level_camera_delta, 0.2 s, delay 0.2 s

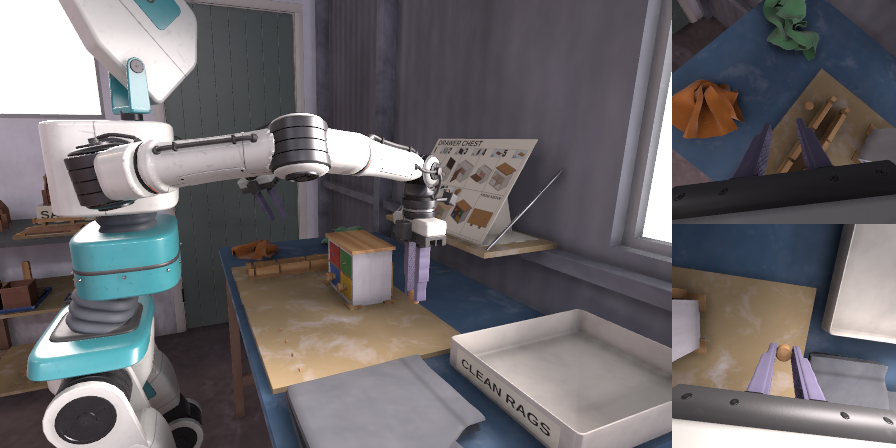R 167 323 767, 0 100 0, 35 0 -94, 25. L -205 266 1309, 37 88 29, 89 -24 -39, 40. Base. Camera 448, 0 22 98, 100 0 0

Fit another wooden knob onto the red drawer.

R500500500500500500496 L500500500 B490500478
